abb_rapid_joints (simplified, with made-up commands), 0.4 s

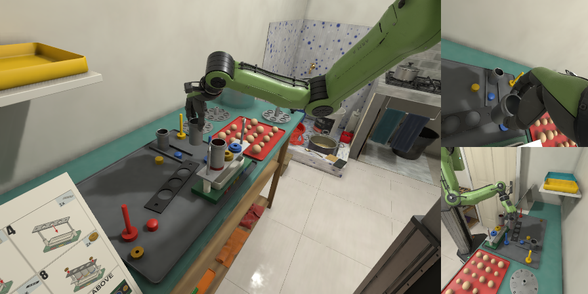R joints 7 35 101 -92 64, 472 -441 198, 0 -2 -100, 44 -90 2, 46, tips 15 15 125, 24 76 125, 6 76 125, -10 42 56. Torso joints 886. Base. Camera 442 227 545, -7 -84 -55, -100 3 7
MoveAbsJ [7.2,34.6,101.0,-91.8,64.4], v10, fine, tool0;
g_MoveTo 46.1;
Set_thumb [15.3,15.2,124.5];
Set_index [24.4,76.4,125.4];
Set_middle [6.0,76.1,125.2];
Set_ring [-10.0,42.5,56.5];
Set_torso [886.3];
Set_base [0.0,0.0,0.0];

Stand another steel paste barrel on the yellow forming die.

MoveAbsJ [-4.0,40.2,122.6,-110.0,80.9], v300, fine, tool0;
g_MoveTo 31.5;
Set_thumb [17.0,35.5,120.5];
Set_index [23.1,64.8,123.4];
Set_middle [6.0,66.6,122.6];
Set_ring [-9.9,41.7,57.0];
Set_base [0.2,0.0,0.0];
